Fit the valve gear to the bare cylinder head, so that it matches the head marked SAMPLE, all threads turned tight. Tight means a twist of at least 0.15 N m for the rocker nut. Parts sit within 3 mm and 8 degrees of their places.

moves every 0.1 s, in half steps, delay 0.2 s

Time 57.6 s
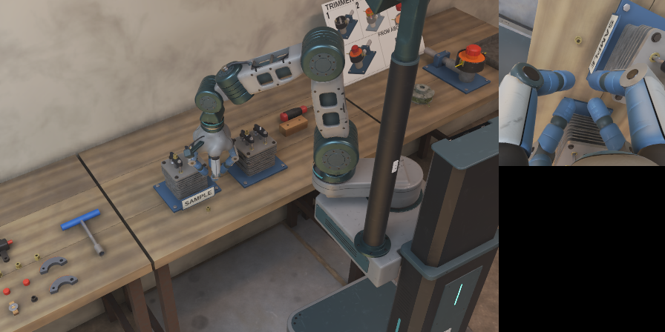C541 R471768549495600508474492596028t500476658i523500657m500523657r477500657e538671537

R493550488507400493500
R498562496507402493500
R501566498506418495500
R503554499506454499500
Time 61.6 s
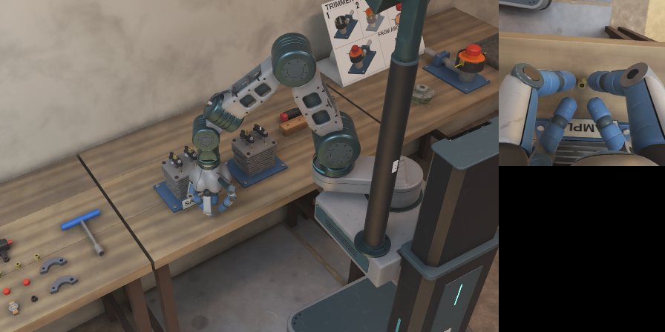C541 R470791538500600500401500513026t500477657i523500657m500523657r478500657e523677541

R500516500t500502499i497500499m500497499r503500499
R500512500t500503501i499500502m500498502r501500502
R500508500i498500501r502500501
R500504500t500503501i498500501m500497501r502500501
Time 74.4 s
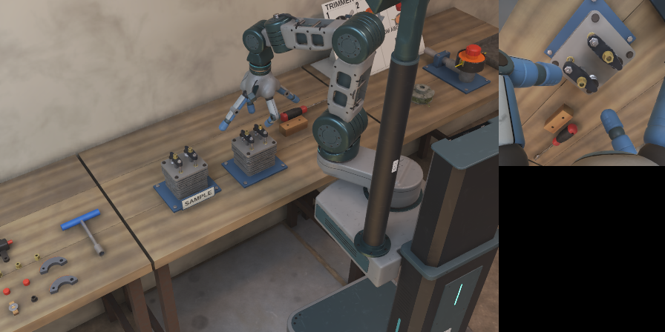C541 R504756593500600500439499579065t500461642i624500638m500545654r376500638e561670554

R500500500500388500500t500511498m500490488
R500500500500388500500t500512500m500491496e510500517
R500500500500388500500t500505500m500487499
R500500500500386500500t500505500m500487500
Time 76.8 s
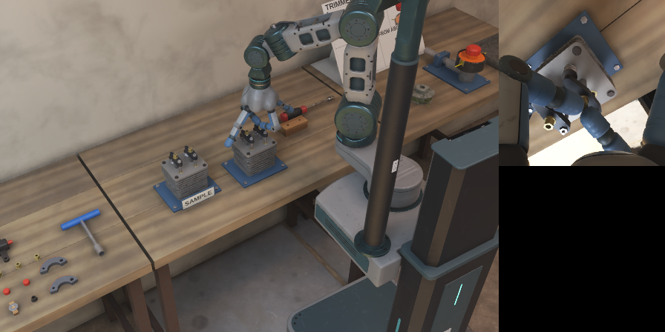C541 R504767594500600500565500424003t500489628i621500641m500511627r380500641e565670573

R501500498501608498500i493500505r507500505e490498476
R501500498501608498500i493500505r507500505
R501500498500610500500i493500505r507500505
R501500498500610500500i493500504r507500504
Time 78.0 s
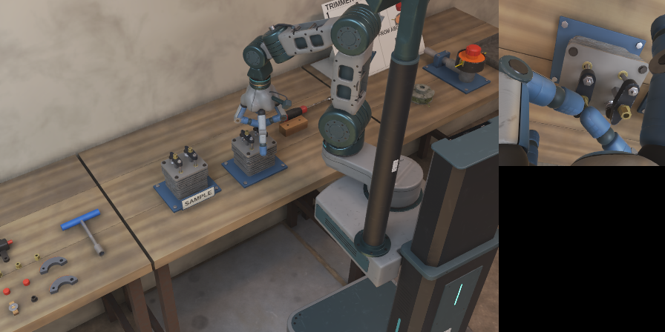C541 R504767594500600500400500503002t500489628i600500655m500511627r401500655e560670562

R500500500500608500500
R500500500500610500500
R500500500500610500500
R500500500500608500500
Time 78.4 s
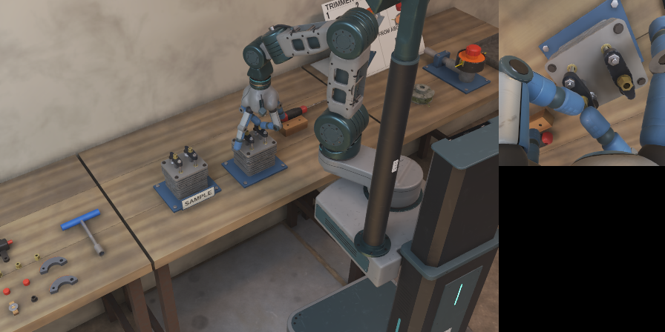C541 R504767594500600500433500574002t500490628i599500655m500511627r403500656e558670557

R500500500500608500500
R500500500500608500500
R500500500500610500500
R500500500500610500500
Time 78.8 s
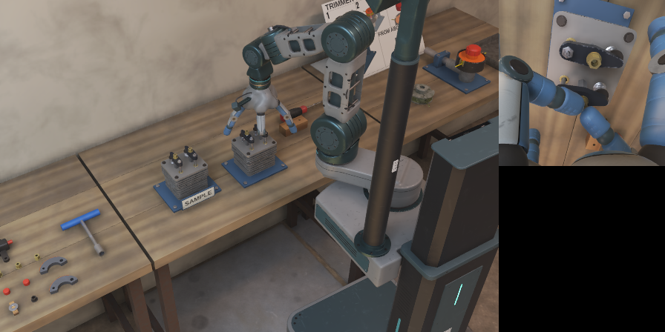C541 R504767594500600500507500600002t500490628i598500656m500511627r403500656e554670554

R500500500500608500500
R500500500501608498500
R501500498501602498500t500502498m500496497
R501500498502564501500t500501499m500499499
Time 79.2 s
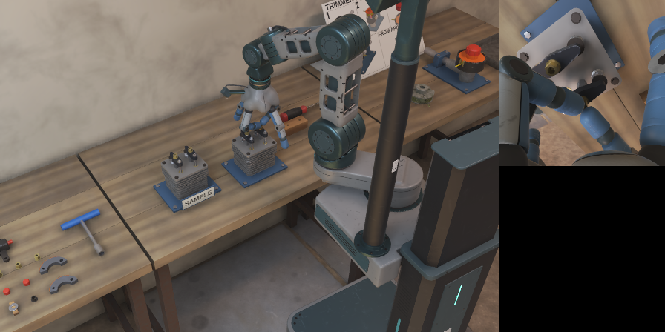C541 R504768594500600499577501564002t500490628i598500656m500511627r403500656e551670550

R501498498502516501500t500499500m500501500
R500498500500458500500t500496500m500504500
R500500500500414500500
R501500503500394500500t500497500i512500493r488500493
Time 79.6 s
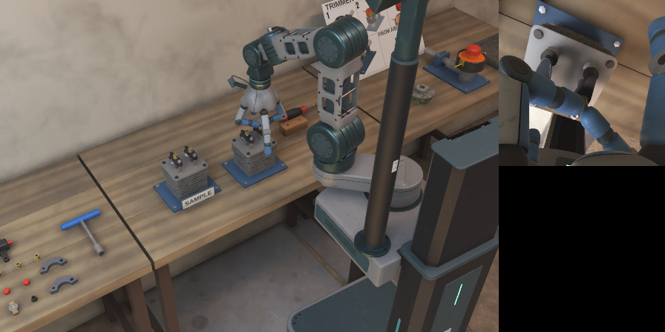C541 R504767593500600500598500522002t500490627i598500656m500511627r403500656e550670548

R500500500500390500500i515500491r485500491
R500500500500390500500i516500490r485500491
R500500500500390500500i514500490r487500491
R500500500500392500500i511500491r489500492
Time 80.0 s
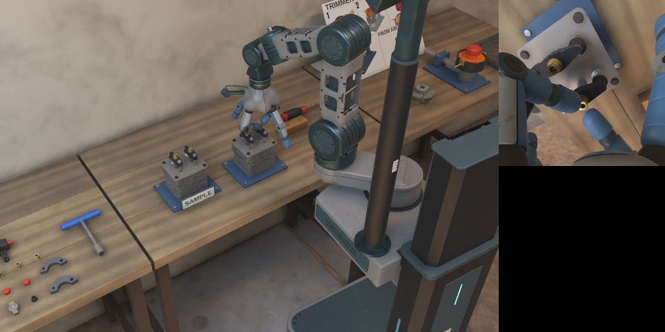C541 R504767593500600500568500573010t500486627i604500653m500515627r397500653e552670551

R500500500500392500500i508500493r490500492e508500513
R500500500498392499500
R500500500498392499500
R502500501500392500500
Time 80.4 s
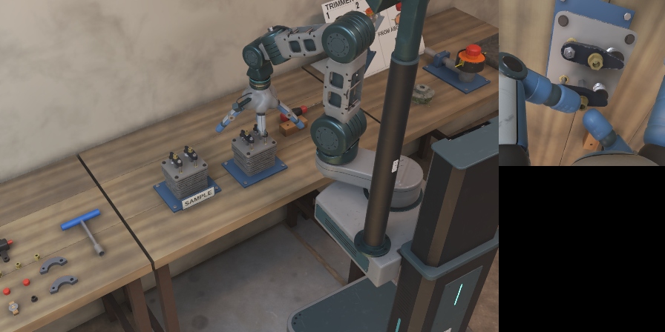C541 R504767593500600500484500599010t500485627i622500640m500515627r380500641e555670554

R502500501500390500500
R500500500500390500500
R500500500500392500500
R500500500500392500500
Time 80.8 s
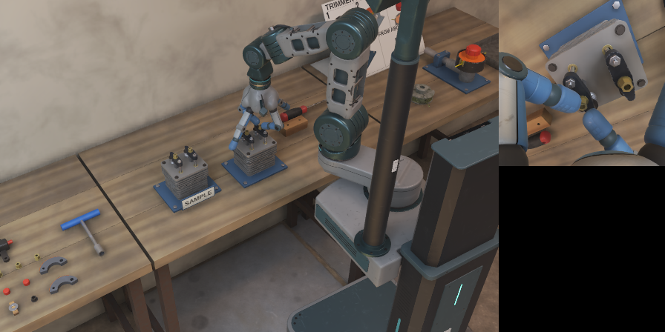C541 R504767593500600500424500565010t500485627i623500638m500515627r377500639e558670558

R500498500500392500500
R500500500500392500500
R500500500500392500500
R500500500500392500500
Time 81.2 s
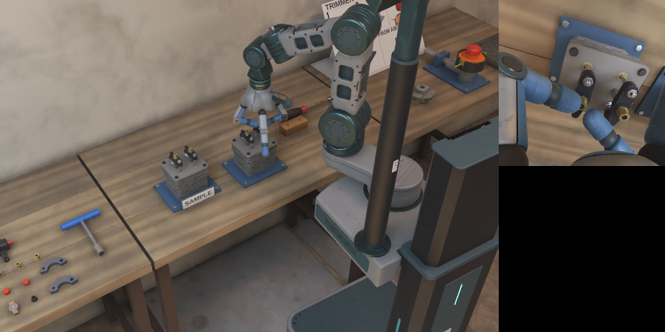C541 R504767593500600500402500480010t500485627i623500638m500515627r377500639e561670563

R500500500500392500500
R502500501500392500500
R502498501500392500500
R500500500500392500500
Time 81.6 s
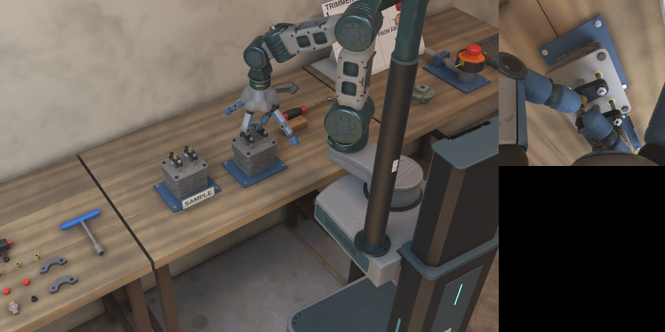C541 R504767593500600500447500415010t500485627i623500638m500515627r377500639e563670567

R500500500500392500500t500505500m500495500
R500500500500392500500
R500500500500398500500t500505500m500495500
R500502500500436500500t500500499m500495500
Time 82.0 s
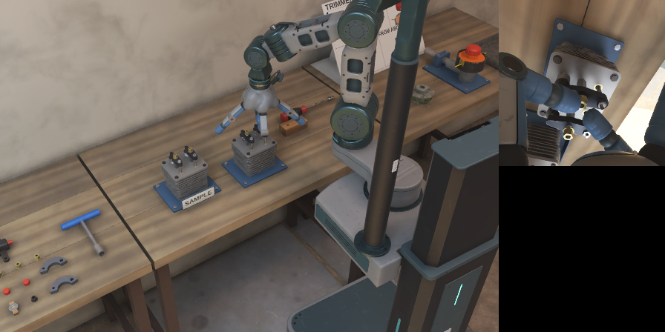C541 R504767593500600500514500401010t500486627i623500638m500515627r377500639e565670571

R500502500500476500500t500501499m500499499
Rt500502498i497500503m500498497r503500502
Rt500504497i494500505m500496495r507500506
R500500500500510500500i493500506
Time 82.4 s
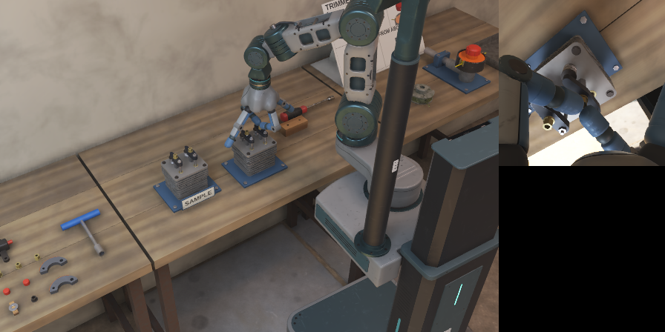C541 R504767593500600500567500426002t500489628i623500638m500510628r377500639e565670574

R500500500500548500500i493500505r507500505
R500500500500588500500i493500505r507500505e496500481
R501500498500610500500i493500505r507500505
R501500498500614500500i493500505r507500505
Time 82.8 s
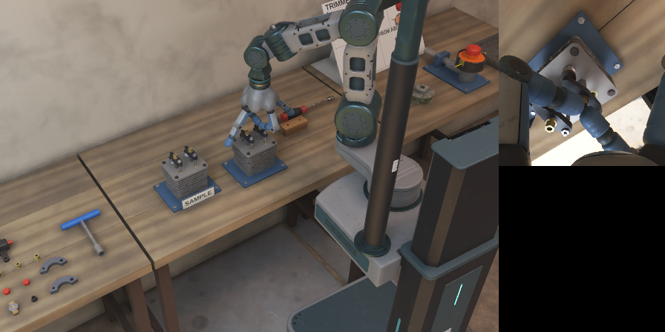C541 R504768594500600500556500417002t500490627i617500644m500511627r384500644e565670573

R501500498500614500500i493500505r507500505
R501500498500614500500i493500504r507500504
R501500498500612500500i493500504r507500504
R501500498501612498500i494500503
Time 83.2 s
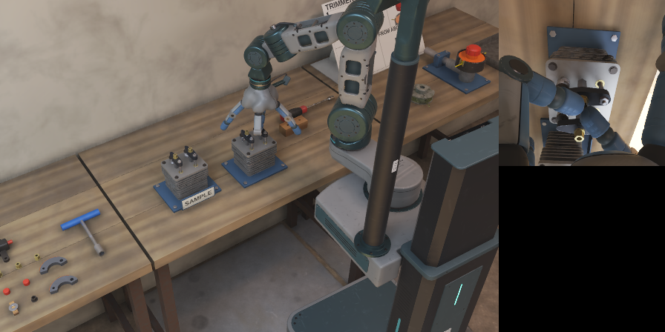C541 R504768594500600500477500403002t500490627i608500650m500510627r392500650e564670569

R501500498501612498500i494500503m500495495r505500503
R501500498500614500500
R501500498500614500500
R501500498500612500500
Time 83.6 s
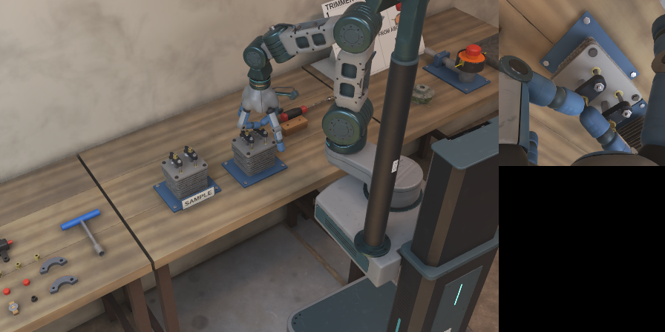C541 R504768594500600500413500451002t500490627i601500654m500510627r399500654e562670565

R498500499500612500500
R498500499500614500500
R498500499500614500500e482498473
R498500499500612500500
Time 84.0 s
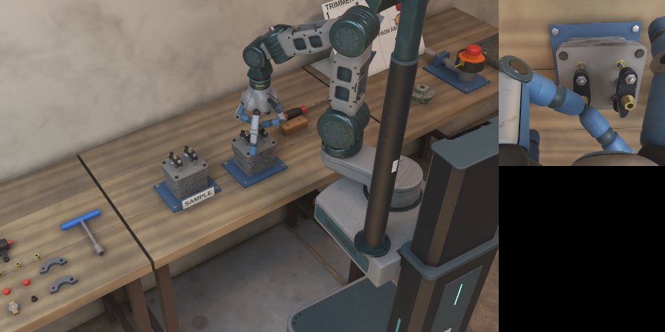C541 R504768594500600500405500532002t500490627i599500655m500511627r401500656e559670560

R500500500500612500500
R500500500502612501500
R500500500502614501500
R498500499500606500500t500502498i499500500m500496496r499500499
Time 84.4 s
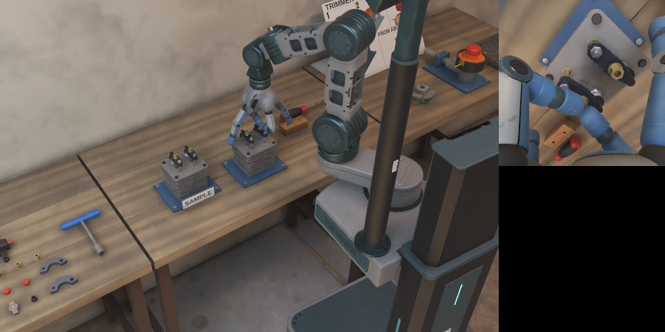C541 R504768594500600499461501592002t500490627i599500655m500511627r401500656e556670556

R500500500500566500500t500501500m500499499r499500500
R500498500500516500500t500499500i501500500m500501500r500500501
R500498500500458500500t500496500i501500500m500503500r501500500
R500500500500412500500m500504500r501500500
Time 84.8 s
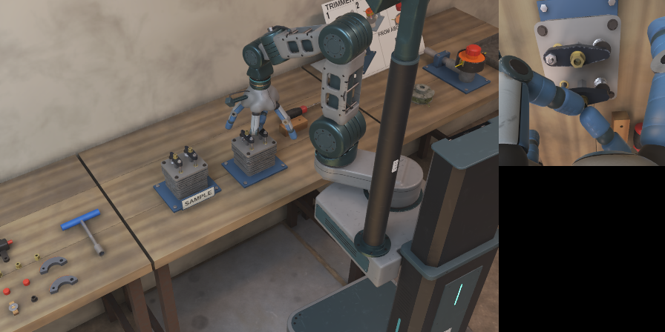C541 R504768594500600500530500596002t500490627i598500655m500511627r400500655e553670552

R500500500500390500500t500497500i507500496r492500495
R500500500500386500500i515500491r491500494
R500500500500386500500i517500490r484500489
R500500500500386500500i516500489r489500492
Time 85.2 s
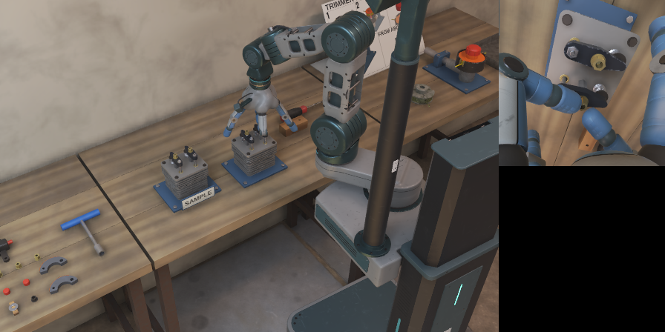C541 R504768593500600500489500599008t500486627i599500655m500514627r400500656e555670554

R500500500500386500500i511500491
R500500500500386500500i507500494r490500492
R500500500500388500500i504500496
R502500501500388500500
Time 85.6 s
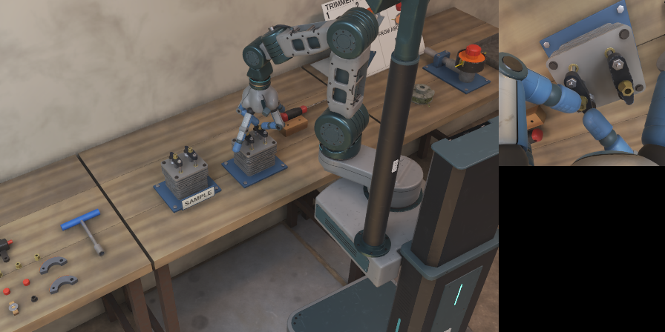C541 R504768593500600500413500549010t500485627i619500642m500515627r385500646e558670559

R502500501500386500500r497500497
R500500500500386500500i501500499
R500498500500388500500
R500498500500388500500
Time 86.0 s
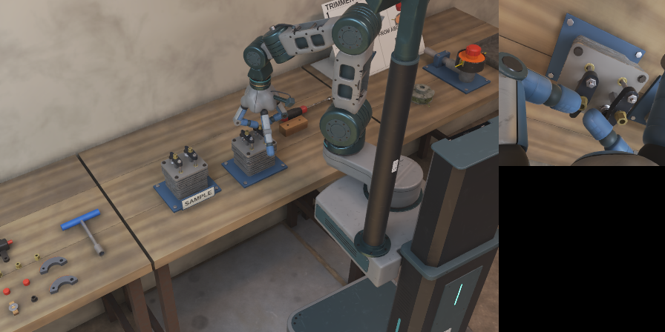C541 R504768593500600500405500467010t500485627i623500639m500515627r377500639e562670564

R500500500500388500500
R500500500500388500500
R500500500500388500500
R500500500500386500500t500505500m500495500
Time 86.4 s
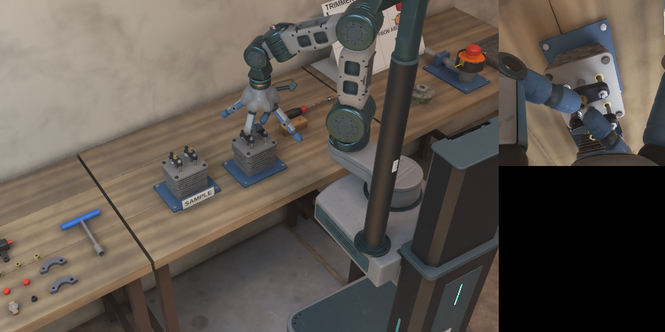C541 R504767593500600500461500408010t500485627i624500638m500515627r376500638e564670569

R500500500500386500500
R500502500500396500500t500505500m500495500
R500502500500434500500t500500499m500495500
Rt500501499m500499499
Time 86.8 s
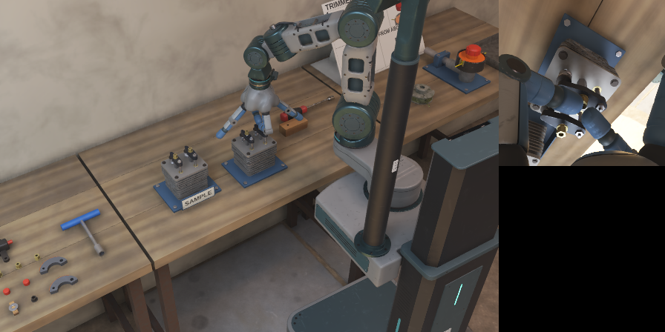C541 R504767593500600500542500409004t500489628i624500638m500512628r376500638e565670573

Rt500502498i499500501m500497497r501500501
Ri496500503r504500504
R500500500500508500500i494500505m500497497r506500505
R500500500500546500500t500503498i493500506m500496496r507500506e497500486
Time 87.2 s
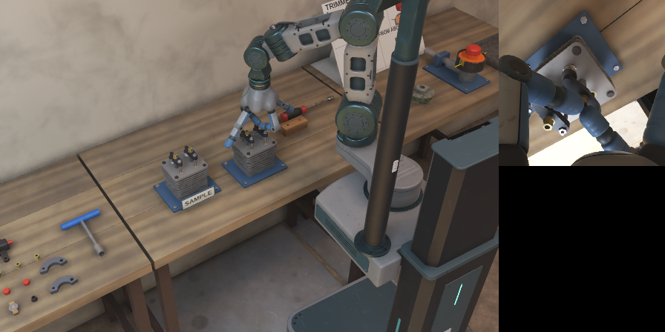C541 R504768593500600500567500426002t500489628i624500639m500510628r376500638e565670574

R500500500500588500500i493500505r507500505
R500500500500610500500t500504497i493500505m500495495r507500505
R500500500500614500500i493500505r507500505
R501500498500614500500i493500505r507500505
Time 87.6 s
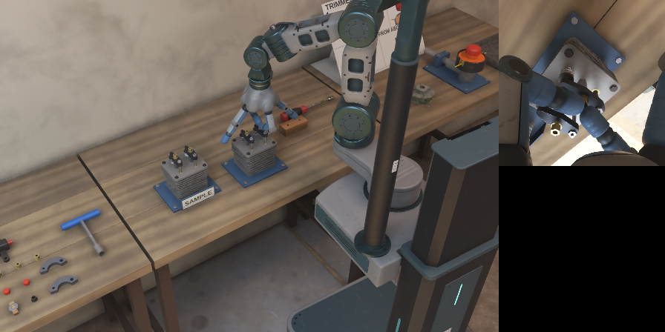C541 R504768593500600500548500412002t500489628i617500644m500510628r383500644e565670572

R501500498500612500500i493500505r507500505
R501500498500612500500i493500504r506500504
R501500498500614500500
R501500498500614500500r501500500
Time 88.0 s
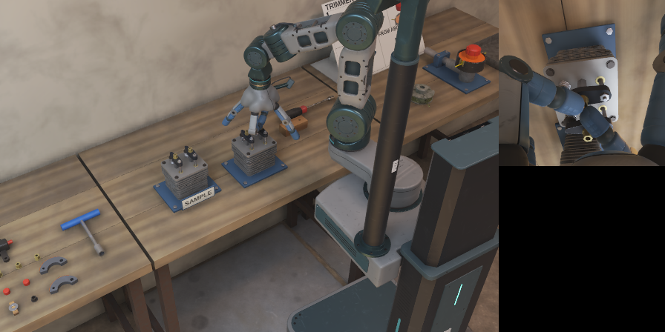C541 R504768594500600500458500409002t500490628i608500651m500510628r392500651e563670568

R501500498500612500500i496500502
R501500498498612499500i496500502r501500500
R501500498498614499500i496500502r504500502e480498472
R499500497501614498500i497500501r505500503
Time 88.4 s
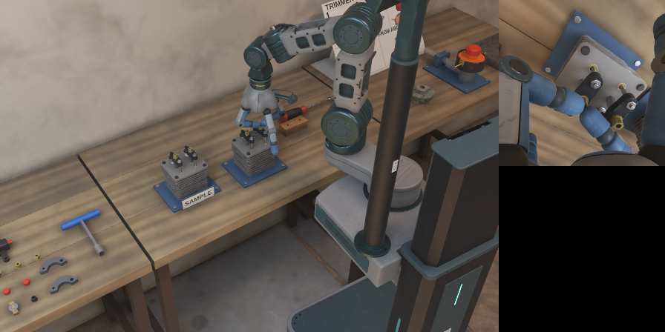C541 R504768594499600500404499471002t500490628i602500654m500510628r396500653e562670564

R499500497501612498500
R498500499500612500500
R498500499500614500500
R498500499500614500500
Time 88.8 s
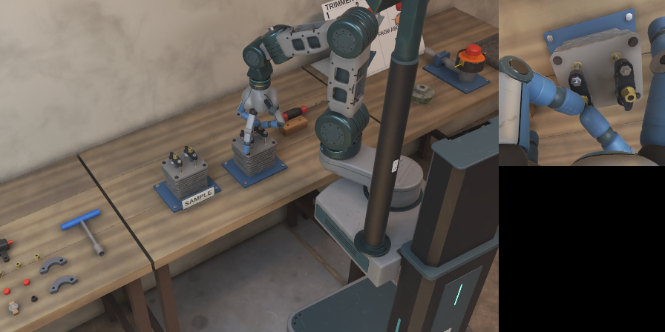C541 R504768594500600500414500552002t500490628i598500656m500511628r400500655e558670558

R500500500500612500500
R500500500502612501500
R500500500503606499500t500502498m500496496
R500500500500566500500t500501500m500499499
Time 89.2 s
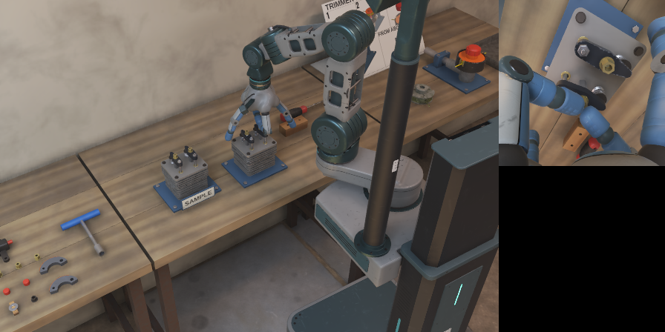C541 R504768594500600499481501598002t500490628i598500656m500511628r401500655e555670554

R500498500500516500500t500499500m500501500
R500498500500456500500t500496500m500503500
R500500500500412500500t500495500m500504500
R500500500500390500500i505500498r495500498
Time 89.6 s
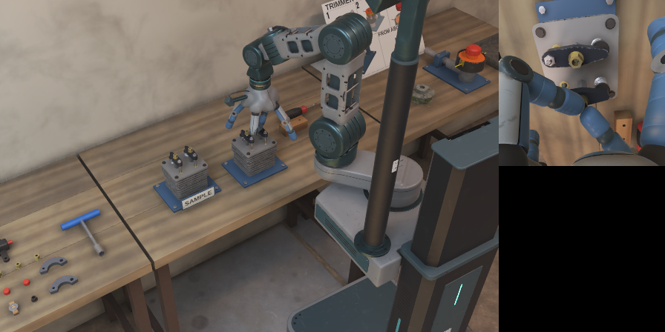C541 R504768594500600500529500596002t500490628i598500656m500511628r401500655e553670552

R500500500500386500500i514500492r487500492
R500500500500386500500i515500491r483500489
R500500500500386500500i514500491r488500491
R502500501500386500500i512500491r493500495
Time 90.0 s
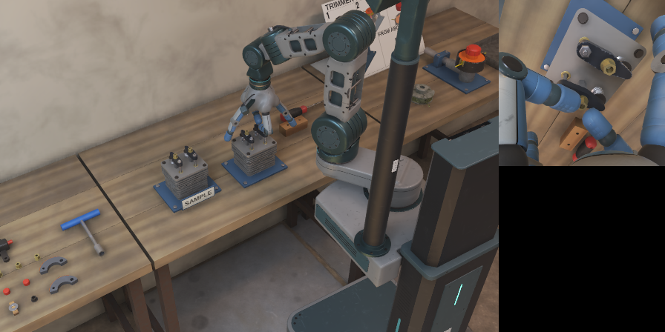C541 R504768593500600500458500591010t500485628i603500653m500515628r395500653e556670555

R500500500500388500500i510500492r493500494
R500500500500388500500i507500494r493500494
R500500500500388500500i505500496r494500495
R500500500500386500500
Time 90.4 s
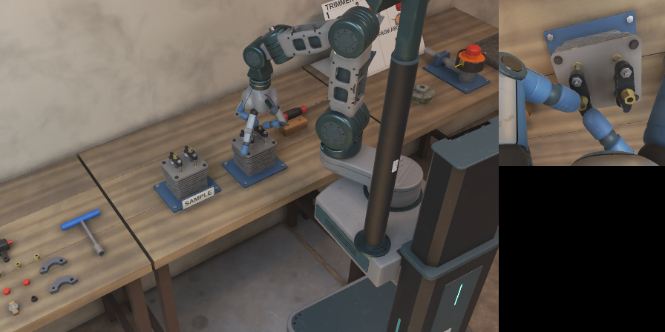C541 R504768593500600500404500529011t500485628i619500642m500515628r382500643e559670560

R500500500500386500500
R500500500500388500500
R502500501500388500500
R502500501500388500500
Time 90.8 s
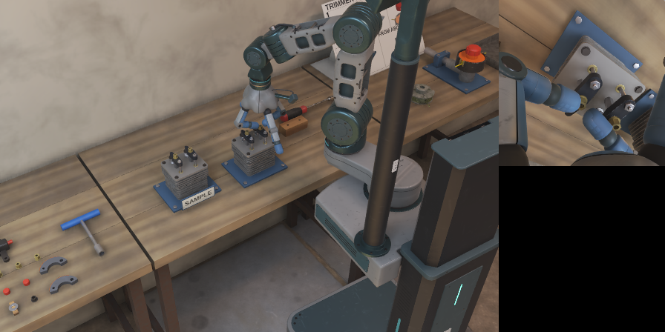C541 R504768593500600500414500448011t500485628i624500638m500515628r376500639e562670565

R500500500500388500500
R500500500500388500500
R500500500500386500500t500505500m500495500
R500500500500386500500
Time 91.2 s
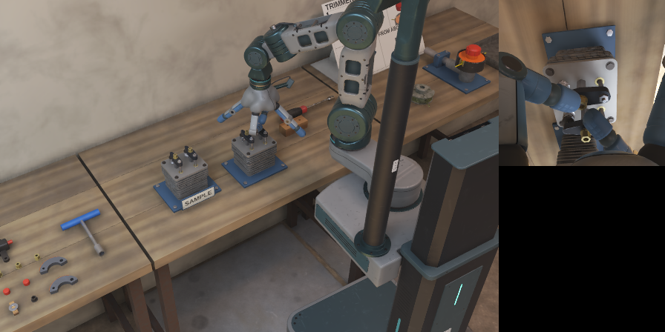C541 R504768593500600500480500402011t500485628i624500638m500515628r376500638e564670570

R500500500500394500500t500505500m500495500
R500500500500434500500t500500499m500495500
Rt500501499m500499499
R500502500502498501500t500502498i498500502m500498497r501500501
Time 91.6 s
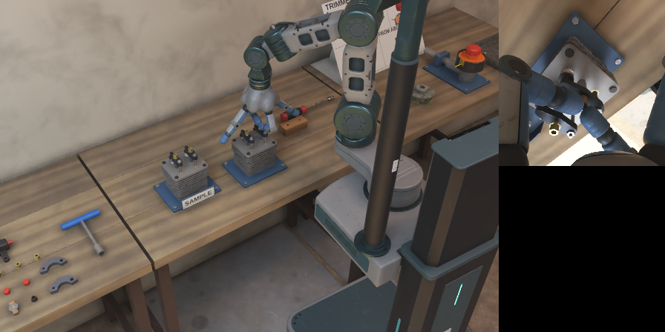C541 R504768594500600500551500414003t500489628i624500638m500511628r376500638e565670573

Ri495500504m500498496r504500503
Rt500503498i493500506m500496496r506500505
R500500500500508500500i493500506r507500506
R500500500500546500500i493500505m500495496r507500505
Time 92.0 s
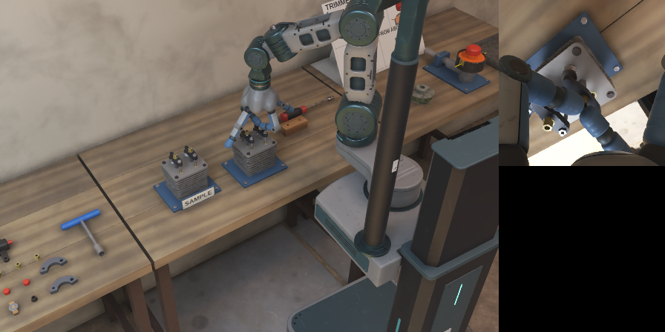C541 R504768594500600500567500426002t500489627i622500640m500510628r378500640e565670574

R500500500500588500500t500504497i493500505r507500505e492500483
R500500500500610500500i493500505r507500505
R501500498500614500500i493500505m500494495r507500505
R501500498500614500500i493500505r507500505
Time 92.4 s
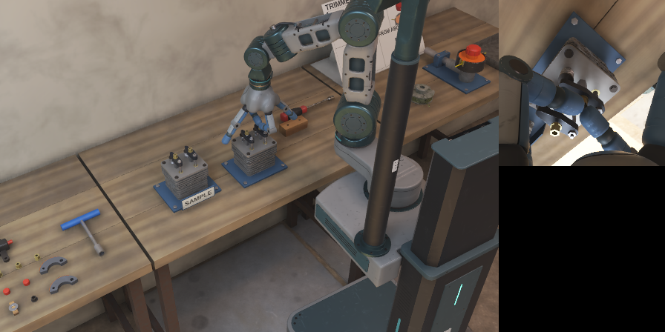C541 R504768594500600500539500408002t500490628i613500647m500510628r386500646e565670572

R501500498500614500500i494500504r507500504
R501502498500612500500i497500501
R501502498500612500500i500500499
R501502498500614500500i499500500r504500502
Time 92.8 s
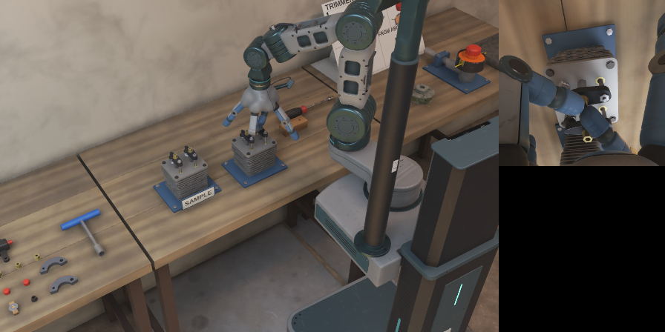C541 R504768594500600500457500410002t500490628i606500652m500510628r394500652e563670568

R501502498500614500500i495500503r504500502
R501502498500612500500i493500503r504500502e484500474
R501502498500612500500
R501502498500614500500
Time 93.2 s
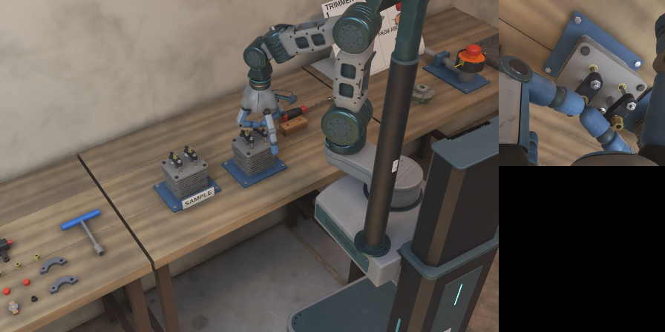C541 R504768594500600500404500471001t500490628i603500653m500510628r399500654e561670564

R501502498500614500500
R499502497500612500500
R499502497500612500500
R498502499500614500500
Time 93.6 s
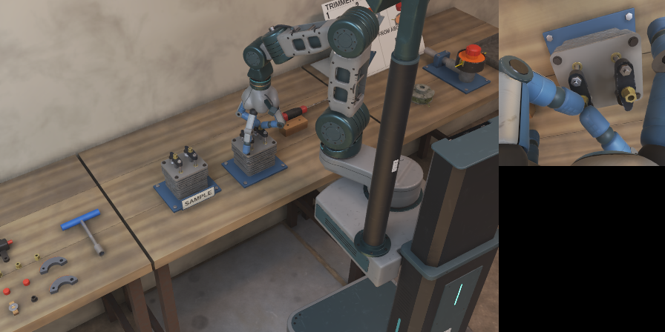C541 R504768594500600500414500552001t500490628i597500655m500510628r401500655e558670559

R498502499500614500500
R498502499500612500500
R498502499500604500500t500502498m500496496r501500500
R498500499500566500500t500501500m500498499
